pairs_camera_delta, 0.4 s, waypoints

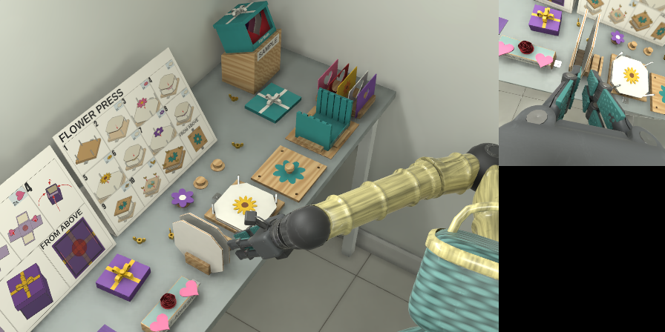R -16 175 1512, -57 24 79, 55 -60 58, 15. Base. Camera 2143, 0 -69 -72

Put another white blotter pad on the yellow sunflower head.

position x=-23 y=+8 z=+35 rotation rx=-0.1 ry=+0.0 rz=-0.2 | base forward=+0 left=+0 turn_left=+0.0
